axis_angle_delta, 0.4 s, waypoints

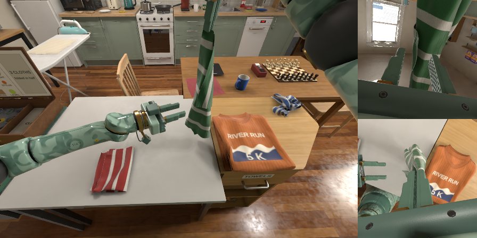R 609 -82 1288, 24 6 -97, 65 -75 11, 1. L 521 1 1049, 44 -89 -7, 90 44 2, 38. Base. Head 0 46. Camera 140 0 1396, 70 0 -72, 0 -100 0

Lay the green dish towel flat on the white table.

right position: 0.0 0.0 0.0; rotation: 0.09 0.17 0.98 0.1; gripper: 0.0
left position: 1.9 -3.6 0.1; rotation: -0.02 -0.05 -1.00 7.1
base: 0.0 0.0 0.0
